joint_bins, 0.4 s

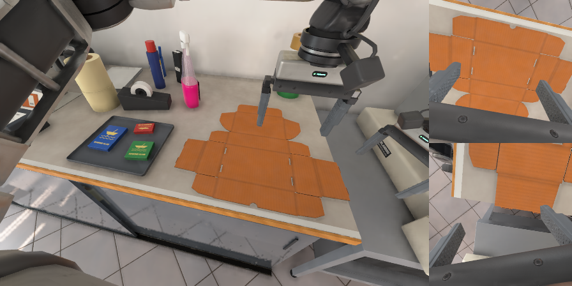R joints 76 65 -73 97 -83 92 -82, 437 -310 133, -5 21 -98, 92 40 4, 110. L joints 115 2 -97 82 -64 88 -102, 398 -65 257, 0 0 -100, 0 100 0, 110. Torso joints 485. Base. Head 14 46. Camera 118 20 459, 68 17 -72, 25 -97 0

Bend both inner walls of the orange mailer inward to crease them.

174 100 71 110 122 119 187 255 128 128 128 128 128 128 128 255 127 128 128 128 128 128
